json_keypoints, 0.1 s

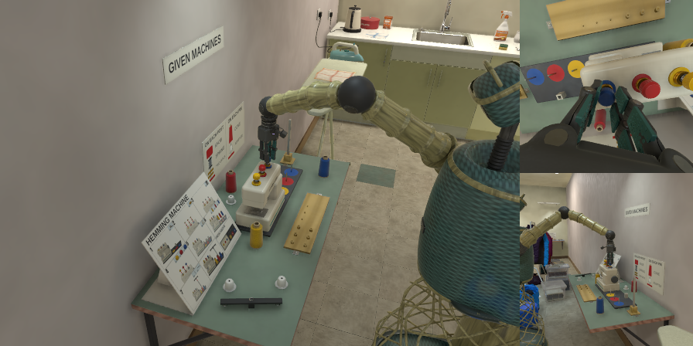R 808 -369 1019, 0 0 -100, 56 83 0, 25. Base. Camera 514 1190 1933, 17 -83 -54, -98 -22 2
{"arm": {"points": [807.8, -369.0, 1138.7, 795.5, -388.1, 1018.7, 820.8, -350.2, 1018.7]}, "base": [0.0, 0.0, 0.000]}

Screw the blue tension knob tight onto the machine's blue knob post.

{"arm": {"points": [808.0, -369.4, 1135.9, 802.7, -377.8, 1015.9, 814.1, -360.8, 1015.9]}, "base": [0.1, 0.0, 0.000]}
